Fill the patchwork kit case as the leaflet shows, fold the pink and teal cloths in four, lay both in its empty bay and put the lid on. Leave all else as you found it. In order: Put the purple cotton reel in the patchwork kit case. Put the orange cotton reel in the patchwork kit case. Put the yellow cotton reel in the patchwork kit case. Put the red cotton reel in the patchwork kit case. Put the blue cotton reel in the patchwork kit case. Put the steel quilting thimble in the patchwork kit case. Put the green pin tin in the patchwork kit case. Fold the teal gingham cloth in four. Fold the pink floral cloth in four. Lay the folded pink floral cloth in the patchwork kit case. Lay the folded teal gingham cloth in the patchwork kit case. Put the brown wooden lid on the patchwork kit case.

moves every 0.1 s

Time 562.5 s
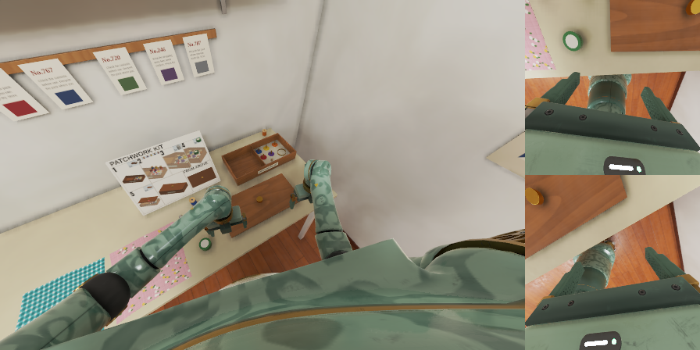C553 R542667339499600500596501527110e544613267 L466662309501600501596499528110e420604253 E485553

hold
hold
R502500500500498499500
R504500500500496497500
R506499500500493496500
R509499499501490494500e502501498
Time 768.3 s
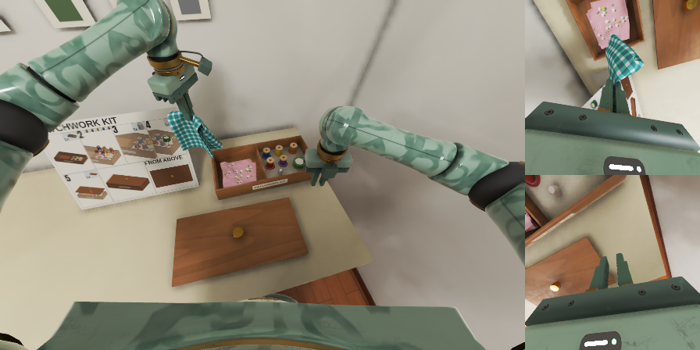C553 R540613329500600500600500500015e601562292 L447576360500600508470508405002e401540301 E501553

L526521521507481499500
L526521522507481499500
L525521522507482499500
L525521522507482499500
L525521521507482499500
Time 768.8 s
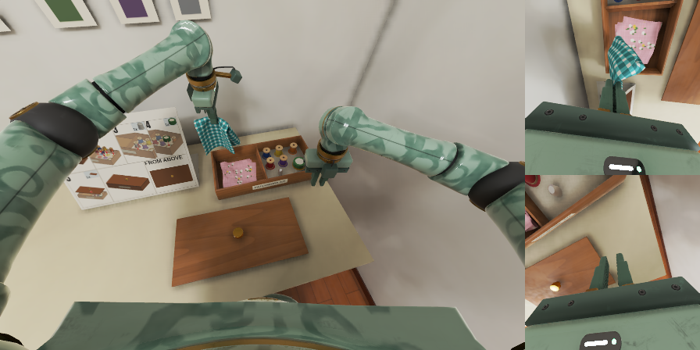C553 R540613329500600500600500500015e601562292 L460588372497598518504518402002e415546306 E501553

L523518520507483499500
L520516517507485499500
L514512513505489499500
L509507508503493499500
L504502503502496500500
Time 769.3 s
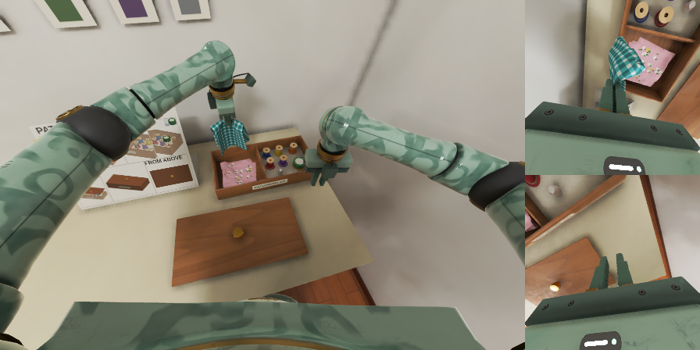C553 R540613329500600500600500500015e601562292 L468594379494597525524526406002e427549308 E501553

hold
hold
hold
hold
hold
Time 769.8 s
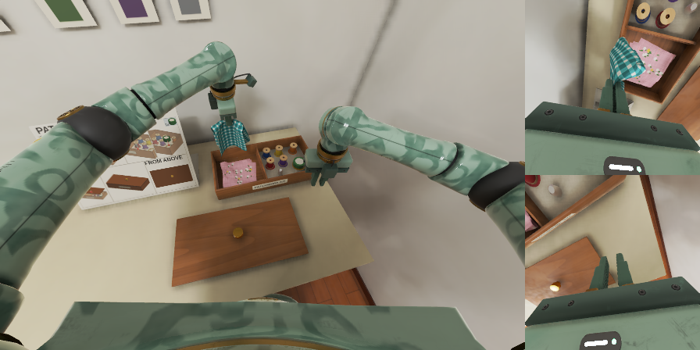C553 R540613329500600500600500500015e601562292 L468594379493596526524526407002e427549308 E501553

hold
hold
hold
hold
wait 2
L500504500
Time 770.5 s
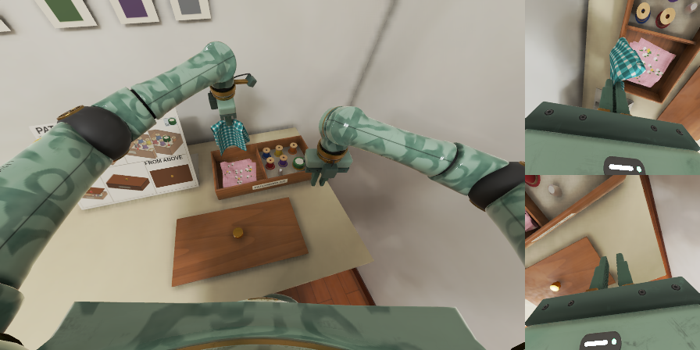C553 R540613329500600500600500500015e601562292 L468594379493596526524526407002e427549308 E501553

L500511501
L499522503
L499531503500499500500
L499534499
L501533493
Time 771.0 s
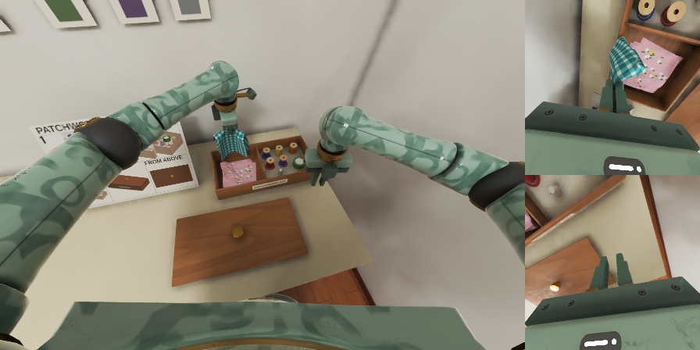C553 R540613329500600500600500500015e601562292 L467607380493597525525526407002e429555307 E501553

L503528486
L505526480
L505525478
L505525478
L505524478
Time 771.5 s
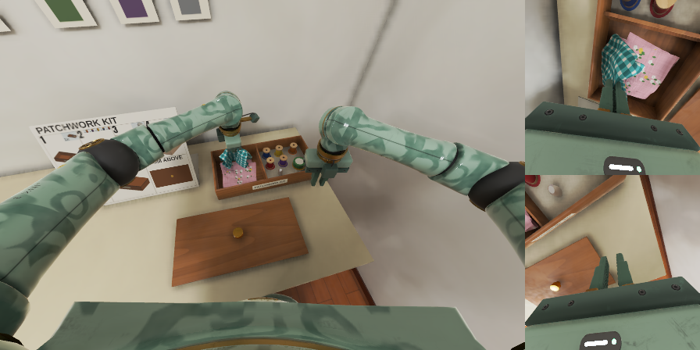C553 R540613329500600500600500500015e601562292 L470621371493596526525526407002e424564304 E501553

L506524478
L506525478
L506524478
L506524478
L505523479
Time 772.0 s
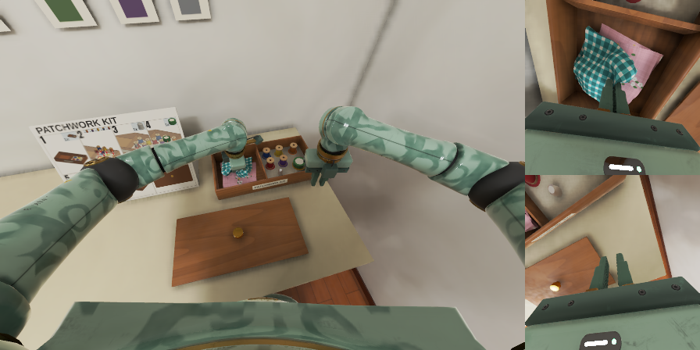C553 R540613329500600500600500500015e601562292 L473634359493596525525526407002e421572300 E501553

L503518484
L502512489
L502506494
hold
hold
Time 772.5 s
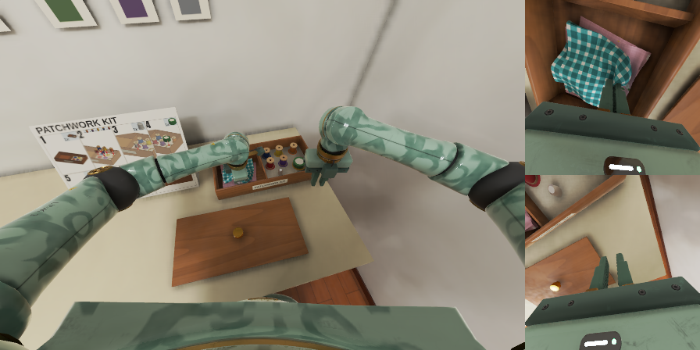C553 R540613329500600500600500500015e601562292 L474640354493597525525526407002e420575298 E501553

hold
R495501497501499500540 L500499500500500500513
R488502494501497500500 L500500500500501500500
R476504489502494501500 L500500498498500499500
R465506484504491502500 L500499497495499499500
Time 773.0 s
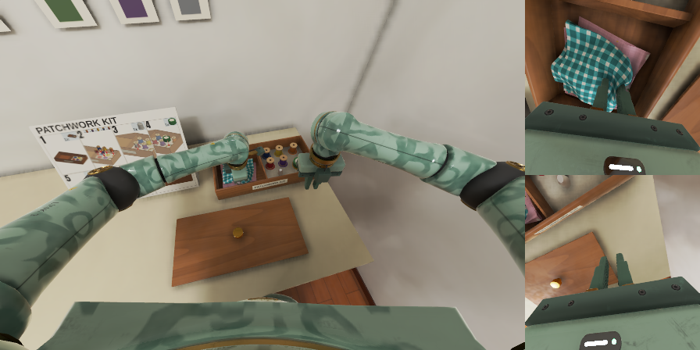C553 R533615326499600502600500506015e599564293 L474640354494597523525524406015e421575298 E501553

R457509480505488502500 L501498494491499498500
R453510478505487501500 L502497492488500496500
R451510477506487502500e467518508 L502497492487500496500
R450509477506487502500e465519506 L502496493487500497500
R450509476505487502500e463518505 L502490493491500498500
